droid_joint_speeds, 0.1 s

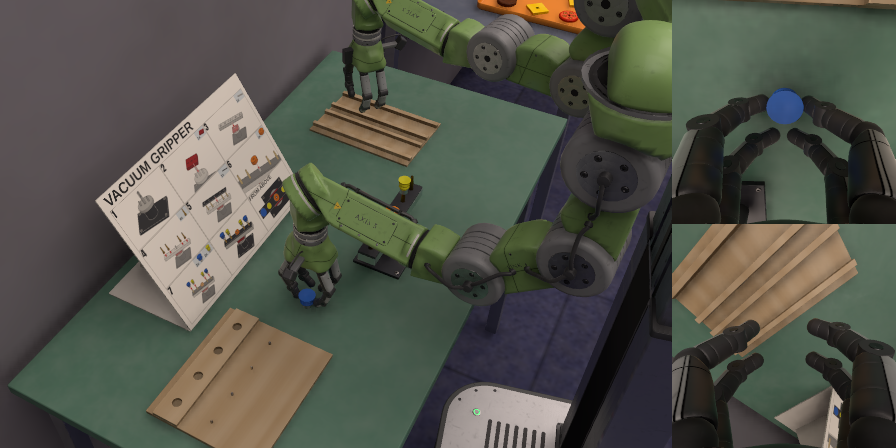R joints 25 4 71 21 140 119 -13, 527 -409 129, 0 0 -100, -61 79 0, 43, tips 18 -30 146, 18 29 146, -18 30 146, -18 -29 146. L joints -16 1 36 59 40 -119 -136, 508 73 28, 0 0 -100, 98 -22 0, 27, tips 18 22 147, 18 -21 147, -18 -11 147, -18 11 147. Torso joints 795. Base. Camera 227 949 1130, 18 -68 -71, -97 -26 0

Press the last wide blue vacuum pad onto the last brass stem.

[0.00, 0.00, 0.00, 0.00, 0.00, 0.00, 0.00, 0.66, 0.000, 0.000, 0.000, 0.000, 0.000, 0.000, 0.000, 0.000, 0.000, 0.000, 0.000, 0.000, 0.00, -0.06, 0.15, 0.04, 0.11, -0.20, 0.11, 0.80, 0.000, 0.000, 0.000, 0.000, 0.000, 0.000, 0.000, 0.021, 0.001, 0.000, -0.021, 0.001, 0.001, 0.000, 0.000, 0.00]
